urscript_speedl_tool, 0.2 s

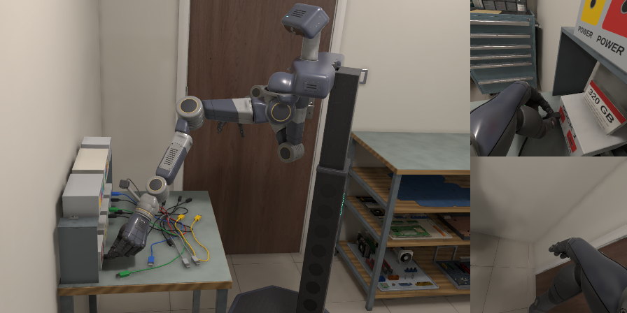R 34 700 2129, 0 100 0, -95 0 30, 96, tips 15 -12 123, 21 106 124, 4 106 125, -13 107 122, -28 104 102. L -303 793 1199, -62 77 -16, -24 0 97, 0, tips 15 -38 124, 16 -58 125, 7 -45 63, -10 -42 56, -22 -42 51. Base. Camera 834, 3 36 93, 100 -8 0

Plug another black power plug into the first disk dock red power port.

speedl(in_tool([0.000, 0.000, 0.000, 0.00, 0.00, 0.00]), a=5) # right
rq_move(0) # right
set_thumb([0.000, 0.000, 0.000]) # right
set_index([0.000, 0.000, 0.000]) # right
set_middle([0.000, 0.000, 0.000]) # right
set_ring([0.000, 0.000, 0.000]) # right
set_little([0.000, 0.000, 0.000]) # right
speedl(in_tool([0.007, 0.004, 0.007, 0.00, 0.00, 0.00]), a=5) # left
rq_move(255) # left
set_thumb([0.000, 0.000, 0.000]) # left
set_index([0.000, 0.000, 0.000]) # left
set_middle([0.000, 0.000, 0.000]) # left
set_ring([0.000, 0.000, 0.000]) # left
set_little([0.000, 0.000, 0.000]) # left
set_base([0.000, 0.000, 0.00])
